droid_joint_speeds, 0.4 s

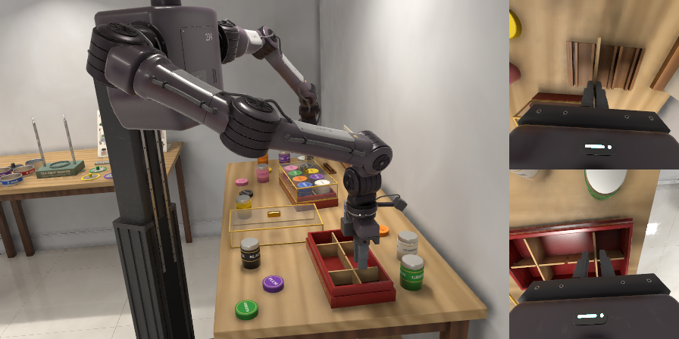R joints 63 3 -91 50 -71 -19 107, 515 -10 66, 0 -1 -100, 44 -90 0, 20. L joints 73 89 -133 61 -32 24 17, 203 713 70, 0 1 -100, 86 51 1, 3. Torso joints 878. Base. Camera 629 -872 613, -37 87 -33, 93 37 -7

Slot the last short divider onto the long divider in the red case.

[0.05, 0.39, -0.25, 1.26, -0.11, -0.15, 0.62, 0.45, -0.05, 0.57, 1.02, 0.82, -0.89, -0.63, -0.52, 1.00, 0.002, 0.000, 0.000, 0.000]
